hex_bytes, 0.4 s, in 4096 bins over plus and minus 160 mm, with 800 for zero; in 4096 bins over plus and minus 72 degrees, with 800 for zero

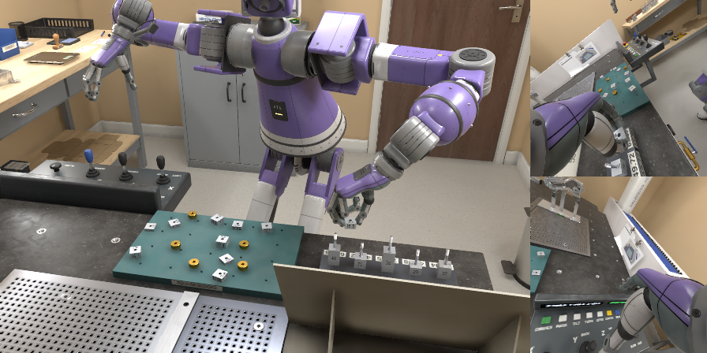R -409 422 1243, 0 100 0, -73 0 -68, 96, tips 15 -12 123, 21 106 124, 4 106 125, -13 107 122. L 176 586 868, -1 100 0, 100 1 -6, 19, tips 14 -31 125, 23 -65 125, 6 -65 125, -11 -43 56. Camera 695, -1 48 87, 100 1 0

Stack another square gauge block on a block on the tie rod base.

80080080080080080000080080080080080080080080080080080080075F93E7907FE803640F37800800800800800800800800800800800800
